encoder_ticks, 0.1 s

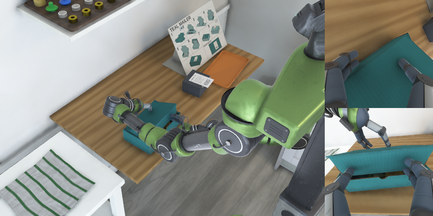R joints -35 -9 100 43 -21 57, 545 65 983, 94 13 -30, 14 -99 0, 113, tips 0 -66 145, 12 64 147, -12 64 147. L joints 3 36 55 62 -100 59, 694 92 974, 23 -45 -86, -47 -83 31, 92, tips 0 55 146, 12 -54 147, -12 -54 146. Torso joints 716. Base. Camera -238 852 2221, 50 -49 -71, -70 -71 0
1647,1946,3189,2538,1814,2694,113,0,-66,145,12,64,147,-12,64,147,2082,2460,2672,2756,908,2717,92,0,55,146,12,-54,147,-12,-54,146,716,0,0,2048

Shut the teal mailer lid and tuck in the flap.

1642,1941,3183,2548,1825,2684,111,0,-65,146,12,64,147,-12,64,147,2072,2450,2694,2723,902,2710,91,0,55,145,12,-55,147,-12,-54,146,716,0,0,2048
